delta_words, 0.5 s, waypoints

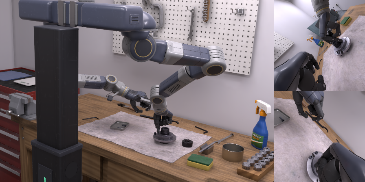R 133 613 1592, -1 100 1, 36 -1 93, 0, tips 21 43 81, 18 43 123, 6 43 74, -10 40 66, -22 39 60. L 69 576 1743, 49 86 13, -81 40 43, 9, tips 18 -30 106, 18 -64 108, 6 -44 74, -10 -40 66, -21 -39 60. Base. Camera 677, 1 26 97, 100 -4 0

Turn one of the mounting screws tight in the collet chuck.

R right 2 down 8 near 4 cw 57t500501499i497520505m500500500r500500500l500500501 L away 1 tipaway 0 close 1t500499500i500500500m500501499r500500499l499500500 B500500500
